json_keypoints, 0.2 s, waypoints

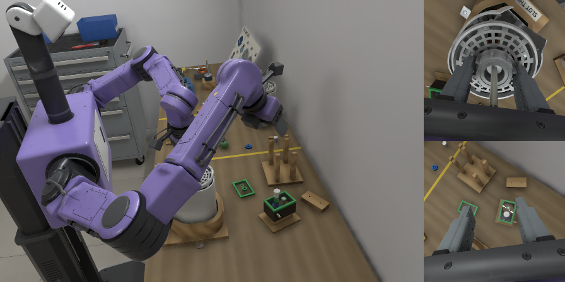R 564 -238 331, 48 32 -82, 56 -83 0, 58. L 359 -167 201, 1 -1 -100, -27 96 -1, 56. Base. Camera 268 -883 763, 18 82 -55, 96 -27 -9
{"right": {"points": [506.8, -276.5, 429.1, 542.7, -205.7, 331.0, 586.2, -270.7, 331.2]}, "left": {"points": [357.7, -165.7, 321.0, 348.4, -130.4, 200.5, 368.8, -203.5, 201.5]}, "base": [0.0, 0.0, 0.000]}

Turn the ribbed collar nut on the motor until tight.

{"right": {"points": [508.4, -276.5, 428.5, 544.2, -205.7, 330.3, 587.7, -270.7, 330.4]}, "left": {"points": [357.8, -166.1, 316.9, 349.6, -134.4, 196.7, 366.8, -198.4, 197.0]}}
